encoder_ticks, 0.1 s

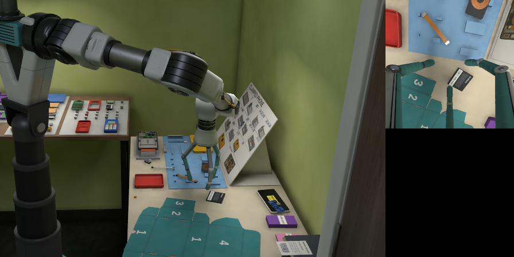R joints 46 89 -76 100 -97 59 -97, 347 -489 849, 1 0 -100, 35 -94 0, 80, tips 0 -47 199, 40 24 200, -40 23 200. Torso joints 460. Base. Camera -913 -1261 1677, 77 50 -39, 56 -82 4
2567,3058,1178,3186,941,2721,941,80,0,-47,199,40,24,200,-40,23,200,460,0,0,2048

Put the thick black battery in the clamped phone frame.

2543,3070,1164,3134,973,2682,895,80,0,-47,199,40,24,200,-40,23,200,460,0,0,2048
